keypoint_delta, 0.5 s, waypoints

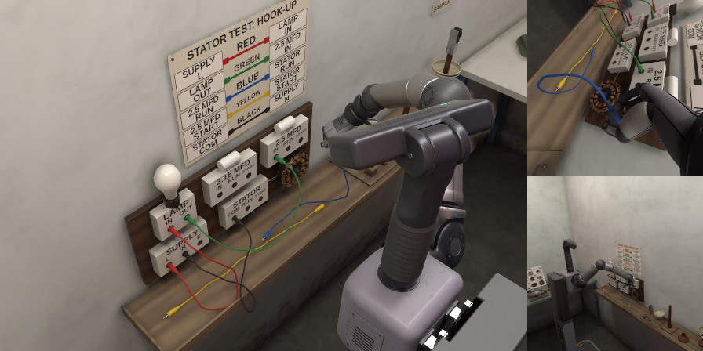R 179 966 1119, -2 92 40, -94 12 -33, 1, tips 16 29 90, 15 48 91, 5 37 53, -8 36 47. Base. Camera 1181, -1 70 72, 100 1 0

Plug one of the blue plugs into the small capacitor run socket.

R434497455441502490457499480t500508496i502492496m500501499r500500500
